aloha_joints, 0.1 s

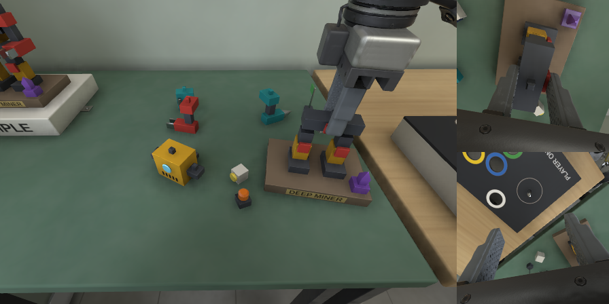R joints 148 52 -119 80 -60 115 -43, 400 -350 262, 0 0 -100, -93 36 0, 69. L joints 127 -7 -106 73 -49 84 -20, 390 -101 117, 0 1 -100, -100 5 0, 32. Torso joints 221. Base. Head 8 45. Camera 121 11 297, 70 10 -70, 14 -99 0
[2.210, -0.120, -1.857, 1.281, -0.856, 1.464, -0.356, 0.29, 2.591, 0.905, -2.070, 1.388, -1.041, 2.012, -0.754, 0.63, 0.221, 0.000, 0.000, 0.000, 0.141, 0.781]

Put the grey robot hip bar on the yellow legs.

[2.204, -0.119, -1.861, 1.292, -0.862, 1.452, -0.351, 0.18, 2.591, 0.905, -2.070, 1.388, -1.041, 2.012, -0.754, 0.63, 0.221, 0.000, 0.000, 0.000, 0.141, 0.780]
